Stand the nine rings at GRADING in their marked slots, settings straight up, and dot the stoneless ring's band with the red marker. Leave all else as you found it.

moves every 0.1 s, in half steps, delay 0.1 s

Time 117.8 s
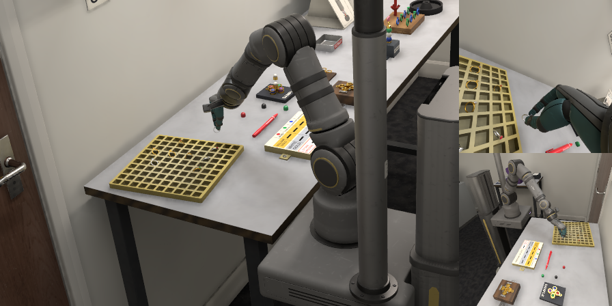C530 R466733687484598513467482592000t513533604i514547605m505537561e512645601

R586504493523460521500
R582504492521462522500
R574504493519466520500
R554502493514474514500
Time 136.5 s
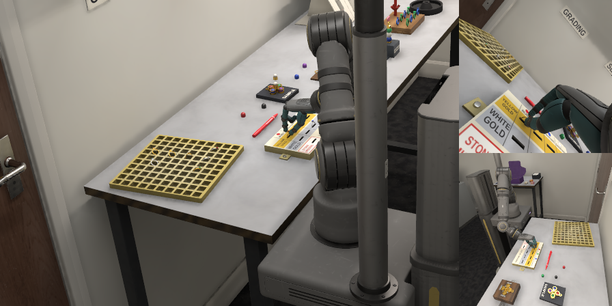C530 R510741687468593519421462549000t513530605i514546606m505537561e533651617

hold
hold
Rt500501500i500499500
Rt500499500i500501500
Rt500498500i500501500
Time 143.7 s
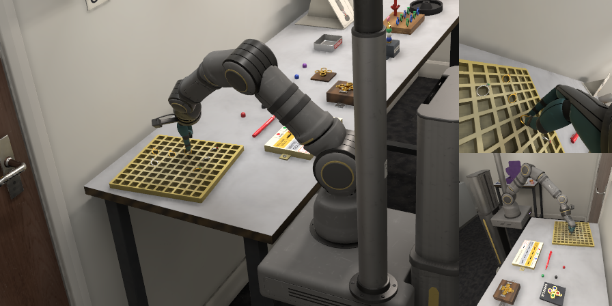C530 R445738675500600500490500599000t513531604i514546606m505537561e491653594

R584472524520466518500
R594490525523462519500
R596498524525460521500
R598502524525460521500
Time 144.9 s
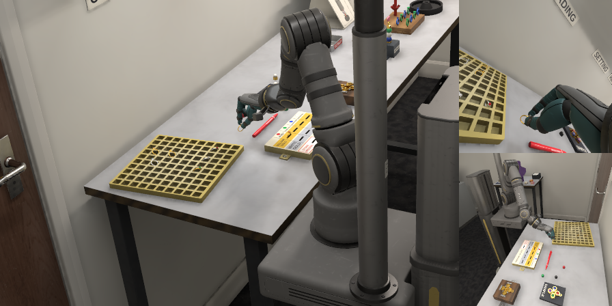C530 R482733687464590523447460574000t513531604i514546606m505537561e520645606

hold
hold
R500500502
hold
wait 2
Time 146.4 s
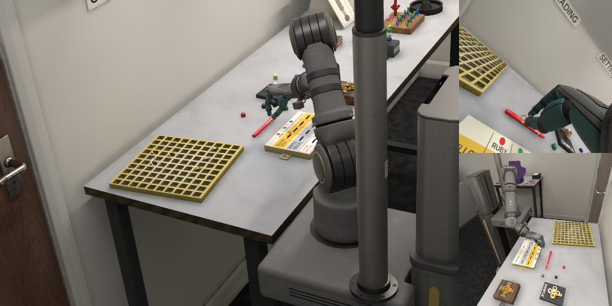C530 R503734699470593519429465561000t513531604i514546606m505537561e524650615

R612512559504470479500
R595514551502474482500
R573516539502480486500
R550516528503486490500
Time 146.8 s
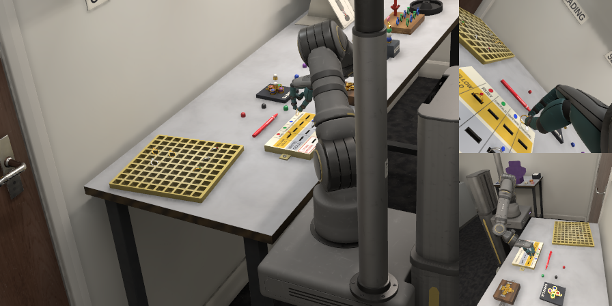C530 R520736708477596517417472548000t513531604i514546606m505537561e529659625

R528512517
R513506506501496496500
hold
hold
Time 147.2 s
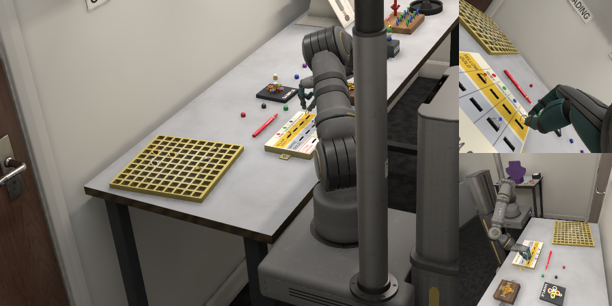C530 R525738710480597517414475544000t513531604i514546606m505537561e531664629

R500500500
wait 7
R498498502
hold
hold
hold
R498504498504498498500
R496508499506498497500
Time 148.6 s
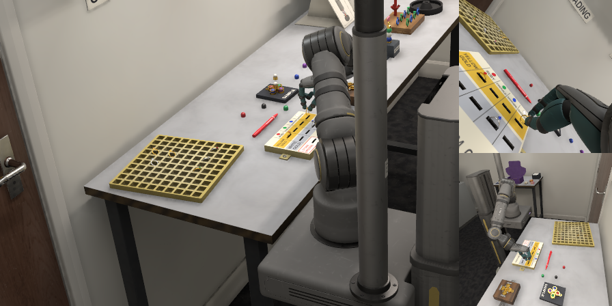C530 R525738711480597517414475544000t513531604i514546606m505537561e531664629

R496510499508498497500
R496510500
R498512500
R498512500
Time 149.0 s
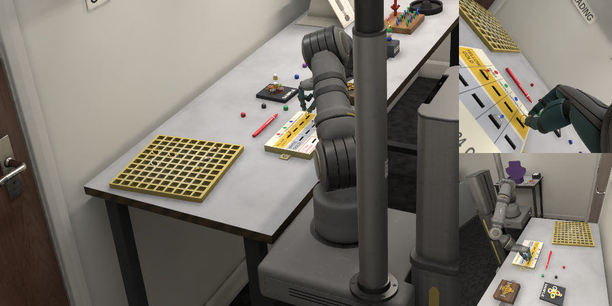C530 R524739711481596520413474542000t513531604i514546606m505537561e531664629

R500512500
R500512500
hold
hold
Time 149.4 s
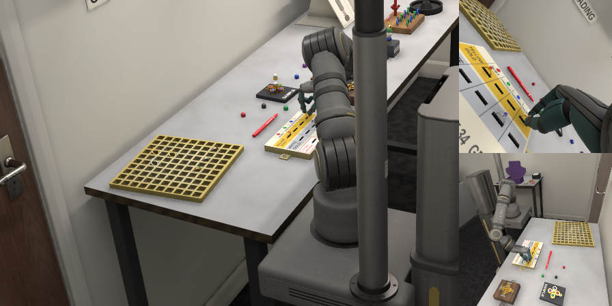C530 R524741711481596520413474542000t513531604i514546606m505537561e531665630

hold
hold
Rt499502500
Rt500501500i500499500
Rt500499500i500501500
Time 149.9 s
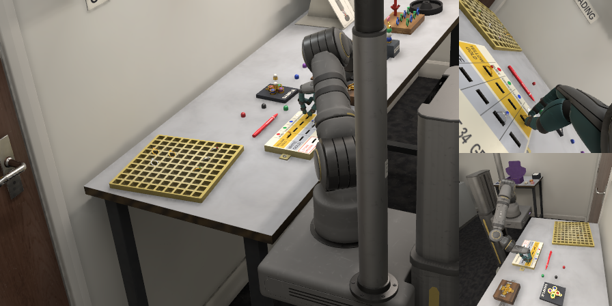C530 R524742711481596520413474542000t513531605i514546606m505537561e531665630

Ri500501500
Rt501498500i500502500
Rt500497500i499503500
Rt500495500i499506500
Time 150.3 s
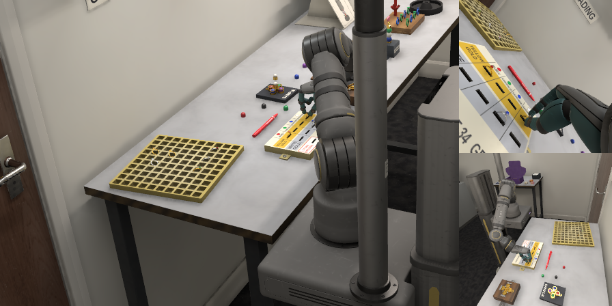C530 R524742711481596520413474542000t513530605i514547606m505537561e531665630

Rt500497500m500500501
hold
hold
hold
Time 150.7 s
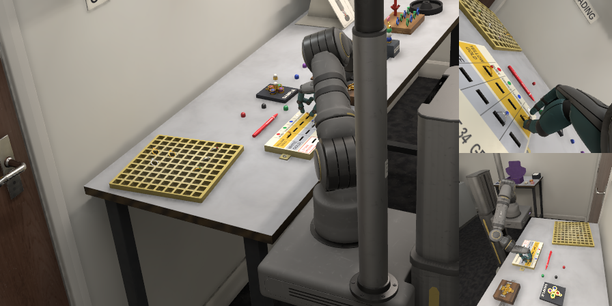C530 R524742711481596520413474542006t513526605i513553606m505537562e531665630

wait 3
R500488496
R497474494
R486458488498504502500
R476448483499506504500
R467446480497510506500
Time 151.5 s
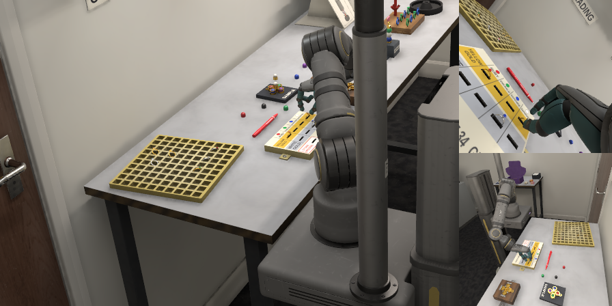C530 R524739710481596520413474543006t513526605i513553606m505537562e531663629

R465450480497510506500
R474464485
R483480490499504504500
hold
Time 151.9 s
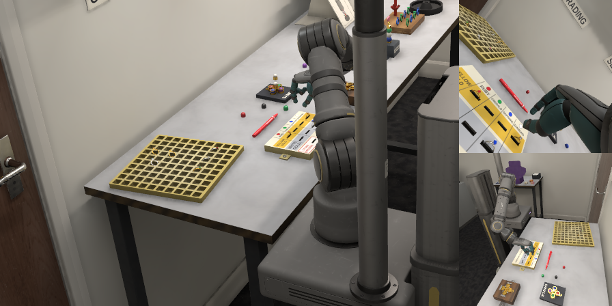C530 R520732707479596520416472547006t513526605i513553606m505537562e528657624

hold
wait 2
Rt500499500i500502500
Rt499491501i499511501
Rt499478502i499523501
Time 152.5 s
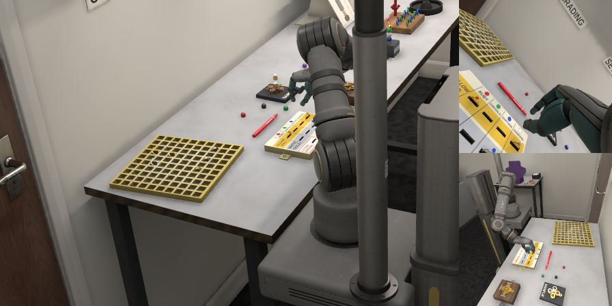C530 R519731706478596519417471548007t513526605i513553606m505537562e528656623

Rt500470500i499530499
Rt501472497i501525497
hold
hold
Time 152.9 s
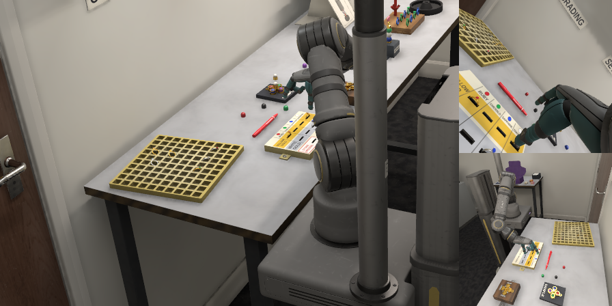C530 R519731706478596519417471548054t513495605i512586605m505537562e528656623

hold
hold
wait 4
Re514498498
Re526494495
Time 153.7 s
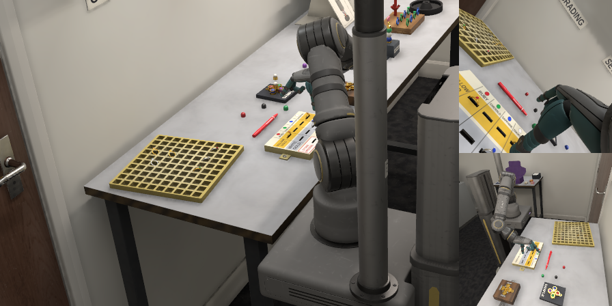C530 R519731706478596519417471548060t513490603i513588604m505537562e528656623

Re537492493
Rt500504501i500499500e539492491
R483500494498508498500t500509500i500493501
R460506483494522497500t500513495i500488493
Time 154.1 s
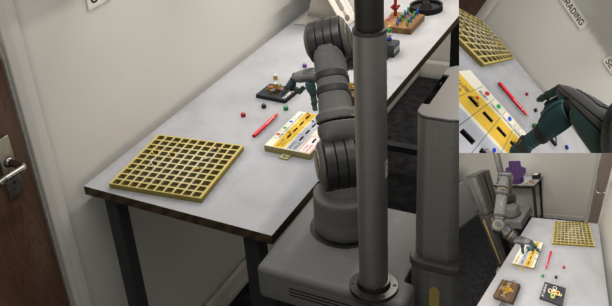C530 R519731706478596519417471548059t513490603i513587604m505537562e532655622

R434512470492534497500t500514488i500490490
R414516460487544496500t500512488i500493488
R408518453485550496500t500511491i500493490
R403520451485554496500t501511496i501490495e465460444
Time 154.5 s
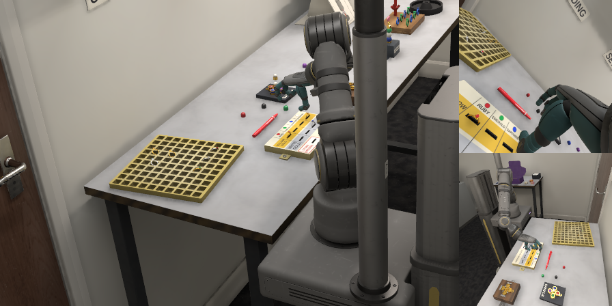C530 R511732703482597519424474559035t513508595i513572597m505537562e530651617

R403520449485554494500i501490497
R403522451485554494500t501510499i501491499
R410520453485550494500t500504500i500499499
R416520456485548496500t500497500
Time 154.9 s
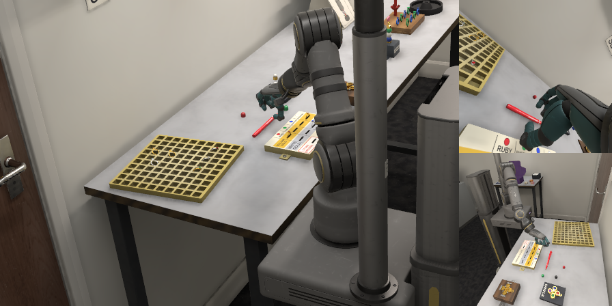C530 R497735696489598515443481580018t514519591i514561591m505537562e525645609

R422518459487544496500i500497500e493496489
R420518459487546496500t500501500e496502500
R414516460487548496500e487506506
R408516457485552496500t500504500i500496501
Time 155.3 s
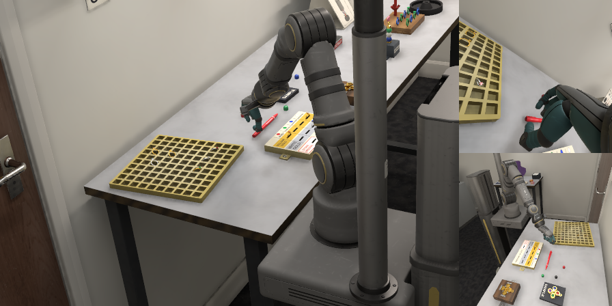C530 R484739689495599510466489594016t514519591i514558591m505537562e522644606

R406520455485552496500t500504500
R412520454485550496500i500498500
R422518459487544496500t500503500
R446512470490530497500t500499499i500499499
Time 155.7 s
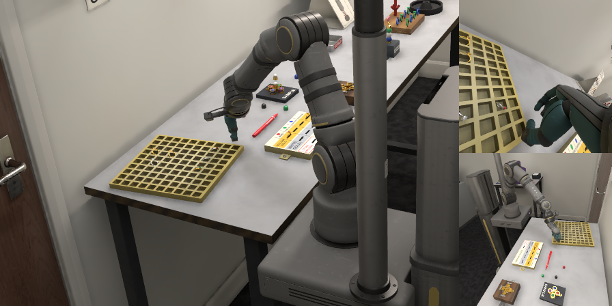C530 R472741683498600504489496599011t514523591i514555592m505537562e517646607

R468506484494518497500t500500499
Rt500499500
R496500499m500500499
R500500500500500500500i500499500
